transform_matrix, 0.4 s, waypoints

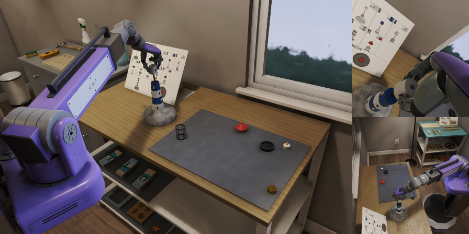R 597 355 1074, 0 -1 -100, 100 0 0, 30, tips 15 23 122, 24 67 123, 7 69 123, -8 28 64, -17 31 57. Camera 23 -703 1565, 45 71 -54, 81 -58 -9
matrix: -0.001 1.000 0.000 0.597 1.000 0.001 -0.010 0.355 -0.010 0.000 -1.000 1.074; gripper: 0.030; thumb: 0.015 0.023 0.122; index: 0.024 0.067 0.123; middle: 0.007 0.069 0.123; ring: -0.008 0.028 0.064; little: -0.017 0.031 0.057

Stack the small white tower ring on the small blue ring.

matrix: -0.001 1.000 -0.001 0.597 1.000 0.001 -0.010 0.355 -0.010 -0.001 -1.000 1.060; gripper: 0.014; thumb: 0.016 0.032 0.120; index: 0.023 0.060 0.122; middle: 0.006 0.064 0.121; ring: -0.008 0.028 0.063; little: -0.016 0.031 0.058
